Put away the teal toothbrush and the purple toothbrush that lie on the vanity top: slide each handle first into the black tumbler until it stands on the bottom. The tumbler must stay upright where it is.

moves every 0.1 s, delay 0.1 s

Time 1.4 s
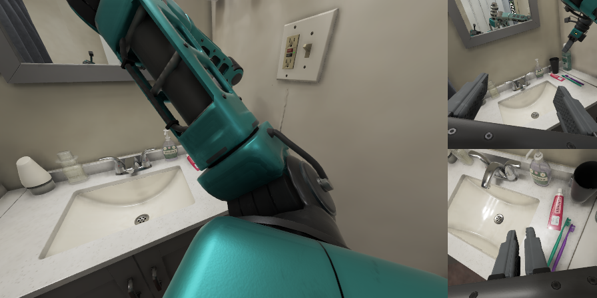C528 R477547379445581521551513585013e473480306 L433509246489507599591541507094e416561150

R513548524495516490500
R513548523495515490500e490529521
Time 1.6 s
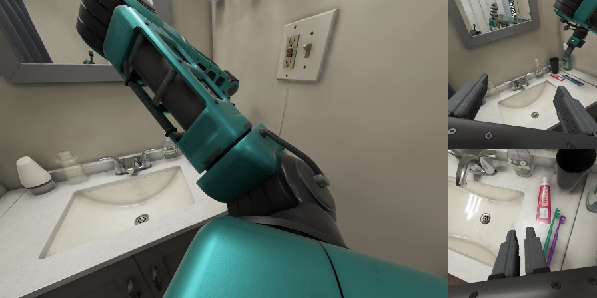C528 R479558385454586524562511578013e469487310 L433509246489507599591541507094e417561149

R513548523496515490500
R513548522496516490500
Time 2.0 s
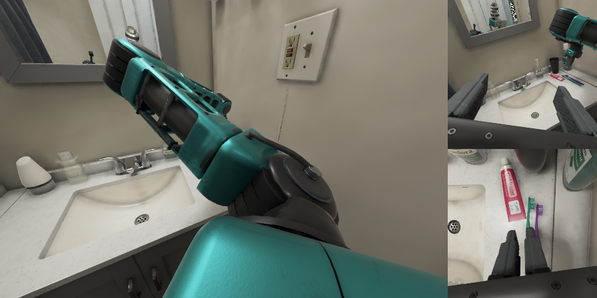C528 R485579395474593526580506560013e465501320 L433509246489507599591541507094e416561149

R507537515496512492500
R504526510497509494500
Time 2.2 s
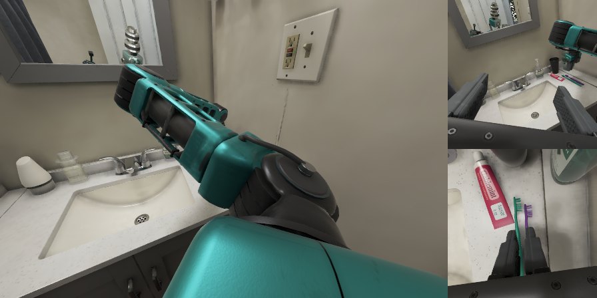C528 R487589399483596524586503551013e464510324 L433509246489507599591541507094e416561149

R502515505499505497500
R501505502500502499500
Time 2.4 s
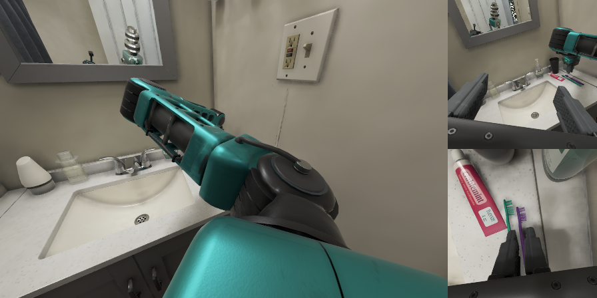C528 R487594401488597523589500546013e463515326 L433509246489507599591541507094e416561149

R500500500
hold
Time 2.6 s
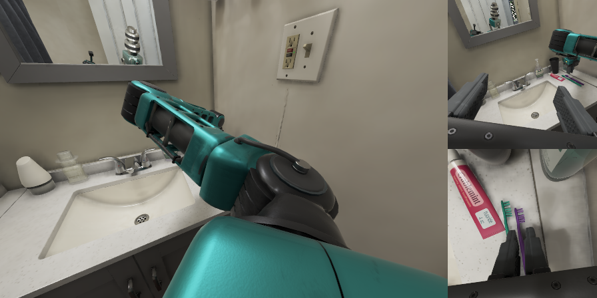C528 R488595401488597523589500545013e463517326 L433509246489507599591541507094e416561149

hold
R499501500498500499500
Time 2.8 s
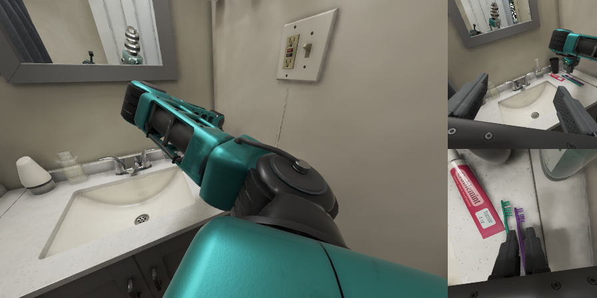C528 R488595401488597523589500545013e463517326 L433509246489507599591541507094e416561150

R498503499495500498500
R498507499492500496500
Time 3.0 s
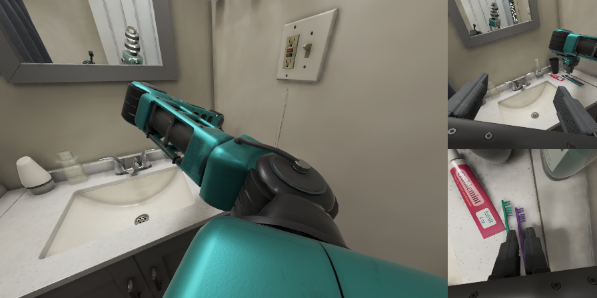C528 R487595401489597521589500545013e463517327 L433509246489507599591541507094e416561150

R498511498488499494500
R499513497488499494500
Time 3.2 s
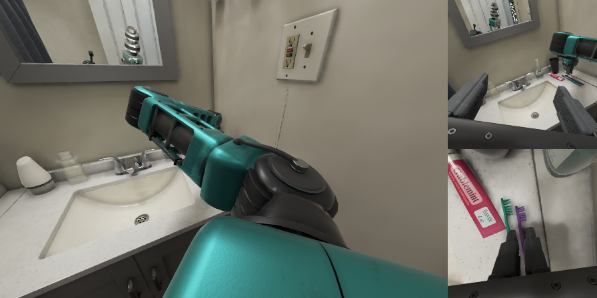C528 R487597401493599514589500545013e464519328 L433509246489507599591541507094e416561150

R501513498492500496500
R500512499496500498500
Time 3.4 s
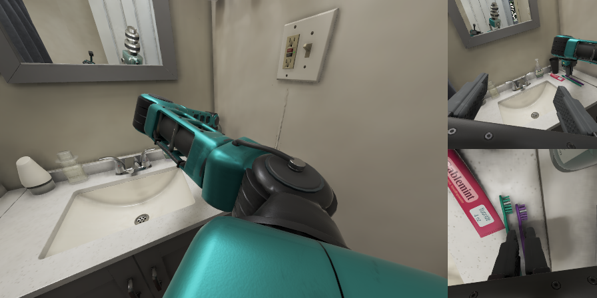C528 R487600400497600506589500546013e465523330 L433509246489507599591541507094e417561149

R500512499498500499500
R500510500
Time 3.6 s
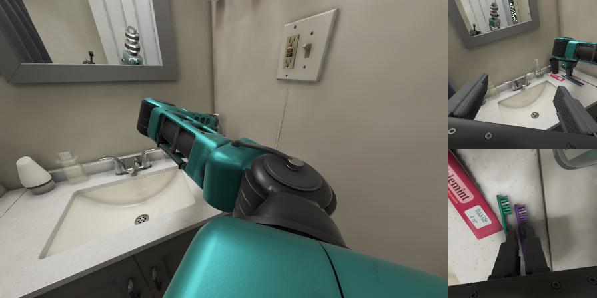C528 R487602400499600503589500546013e466525331 L433509246489507599591541507094e416561150

R500507500
R500505500
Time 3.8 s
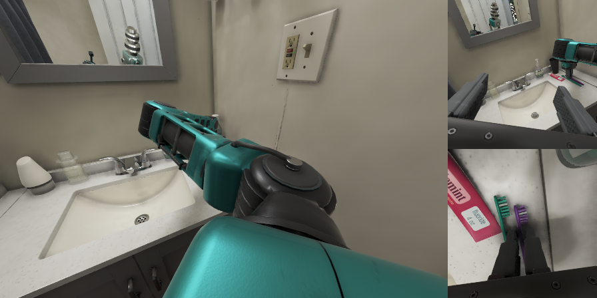C528 R487604400499600503589500546013e466527332 L433509246489507599591541507094e416561150

R500502500
hold
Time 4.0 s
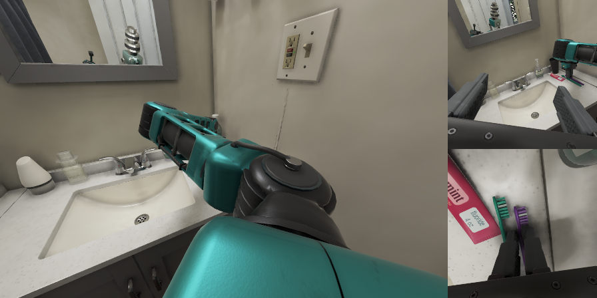C528 R487605400499600503589500546013e466527332 L433509246489507599591541507094e417561149

hold
R500500500500500500487
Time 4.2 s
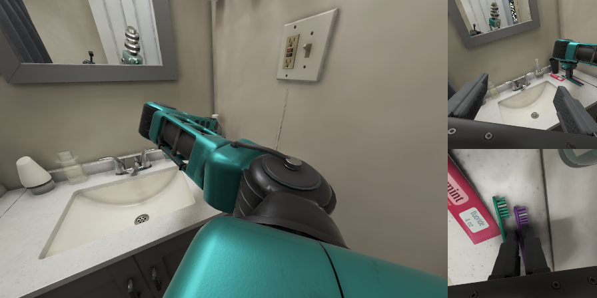C528 R487605400499600503589500546013e466527332 L433509246489507599591541507094e416561150

hold
hold
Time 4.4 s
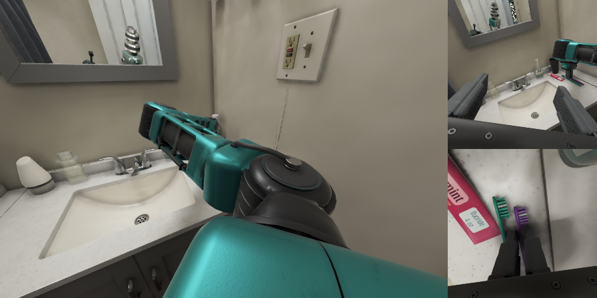C528 R487605400499600503589500546010e466527332 L433509246489507599591541507094e416561150

hold
hold
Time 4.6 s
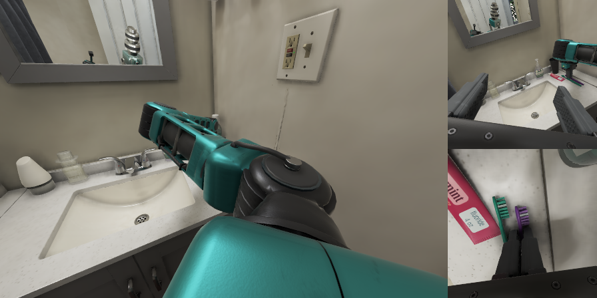C528 R487605400499600503589500546007e466527332 L433509246489507599591541507094e416561150

hold
R500490501502500500500
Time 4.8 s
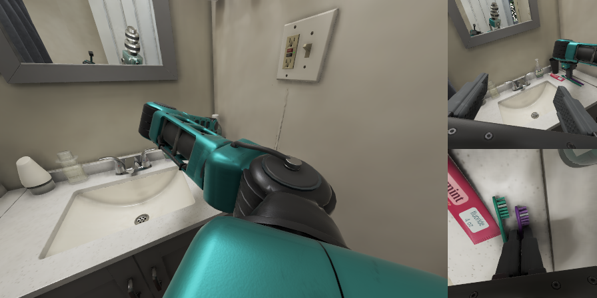C528 R487605400499600503589500546007e466527332 L433509246489507599591541507094e416561150

R499479501504501501500
R496469503509503502500
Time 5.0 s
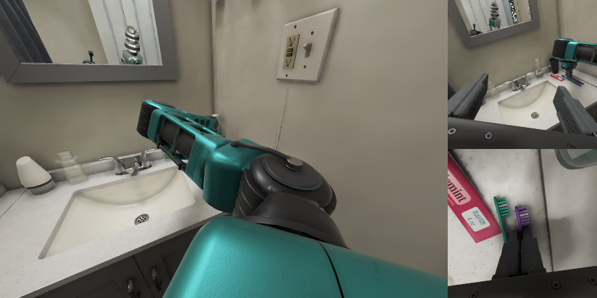C528 R487602400498600505589499546007e466526331 L433509246489507599591541507094e416561149

R494462506514504502500
R492458510516504502500
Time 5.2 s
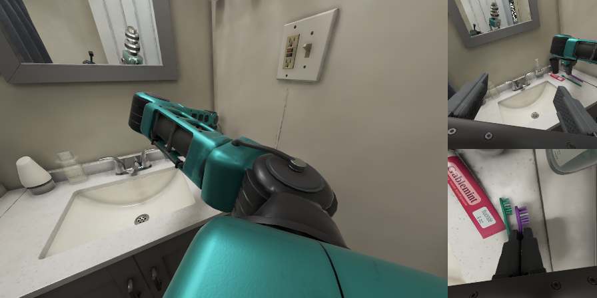C528 R486595401497599513590497543007e464522328 L433509246489507599591541507094e416561150

R491457513517505502500
R489459516517505503500
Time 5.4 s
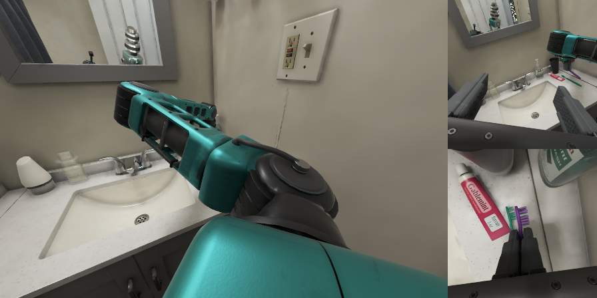C528 R484585403496597526592494539007e461517324 L433509246489507599591541507094e417561150

R488459519518505503500
R488461521518505503500
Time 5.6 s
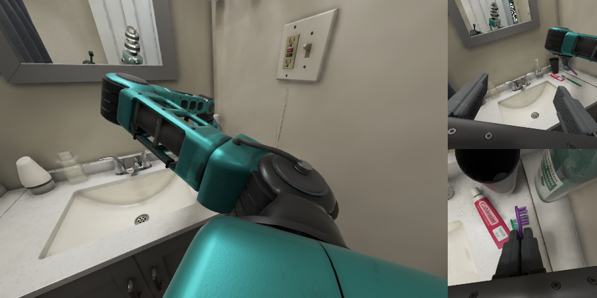C528 R481576407495592539593491535007e459513319 L433509246489507599591541507094e417561150

R487463523517505504500
R487465524517505504500
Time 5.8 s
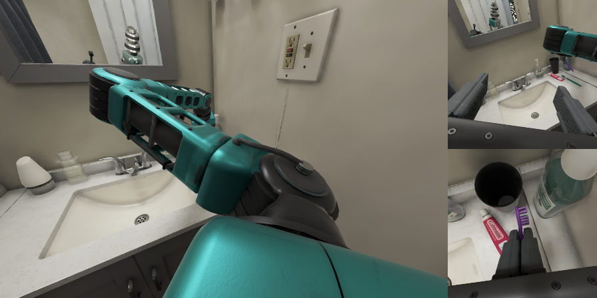C528 R479568412494586551595489529007e457511316 L433509246489507599591541507094e416561150

R487466525518505503500
R488469524518505503500
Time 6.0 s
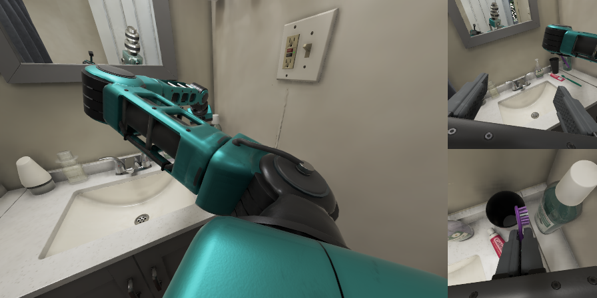C528 R476560417494578562596488524007e457510314 L433509246489507599591541507094e416561150

R489472525517505504500e498501497
R489475524517505504500
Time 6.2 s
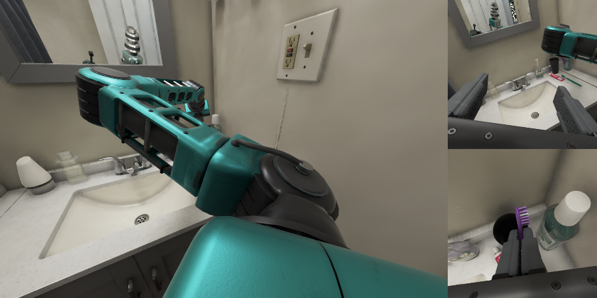C528 R473553423495569572597488519007e456511313 L433509246489507599591541507094e417561150

R491477524518505504500
R492480522518505504500
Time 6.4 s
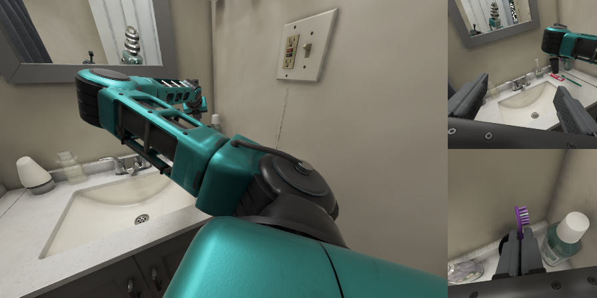C528 R471548428495559581598489513007e455511312 L433509246489507599591541507094e416561149

R494483521517506504500
R495486520517506504500
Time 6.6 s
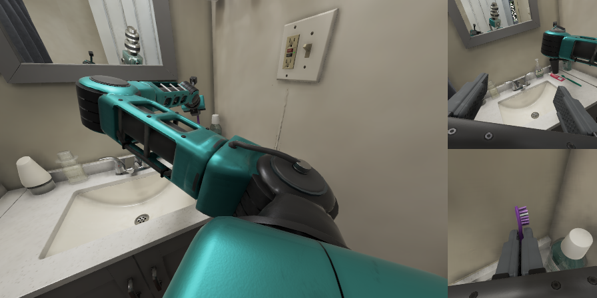C528 R469543433497548588599491508007e455514313 L433509246489507599591541507094e417561150

R497489517516505504500
R499493512512504503500
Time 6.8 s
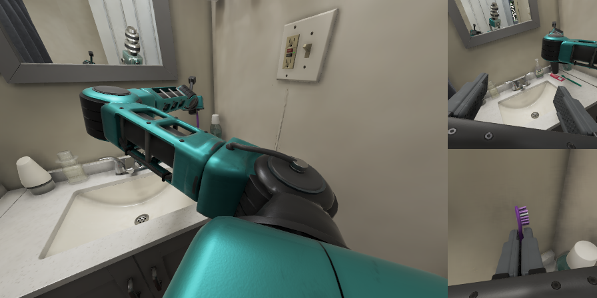C528 R468541437500536593600494502007e454517313 L433509246489507599591541507094e417561150

R499496507508503502500
R499499503
